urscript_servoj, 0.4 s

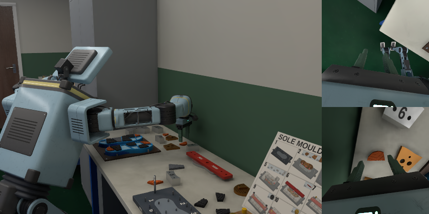R joints 125 53 -96 71 93 -89 -72, 595 -438 30, -1 -1 -100, -100 0 1, 68. L joints 135 62 -85 134 108 -98 -123, 362 250 124, 0 0 -100, -28 -96 0, 44. Torso joints 356. Base. Camera -918 -1251 584, 82 53 -21, 54 -84 -1
servoj([2.1805, 0.9326, -1.6690, 1.2476, 1.6157, -1.5579, -1.2545]) # right
rq_move(97) # right
servoj([2.3635, 1.0884, -1.4750, 2.3390, 1.8829, -1.7118, -2.1471]) # left
rq_move(154) # left
set_torso([0.356])
set_base([0.000, 0.000, 0.0000])

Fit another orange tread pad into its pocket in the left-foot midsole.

servoj([2.1470, 0.9337, -1.6683, 1.2486, 1.6048, -1.5267, -1.2651]) # right
